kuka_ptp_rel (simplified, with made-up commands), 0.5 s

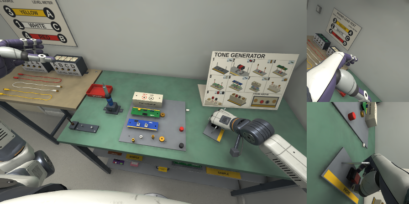R joints 11 55 -31 117 38 -46 -29, 518 -257 874, 49 -26 -83, 46 89 0, 18, tips 15 23 124, 15 70 126, 6 43 74, -9 40 65, -22 39 60. L joints 17 33 46 140 53 -94 77, 443 400 1247, 76 -56 -33, -61 -79 -6, 96, tips 15 12 123, 21 -106 124, 4 -106 125, -13 -107 122, -28 -104 102. Torso joints 738. Base. Camera 126 12 1446, 64 10 -76, 15 -99 0

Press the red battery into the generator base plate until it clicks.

R: GRIP(0.0)
R: SET_thumb({thumb_x 0.2, thumb_y 6.3, thumb_z -0.8})
R: SET_index({index_x 1.1, index_y -9.8, index_z -1.6})
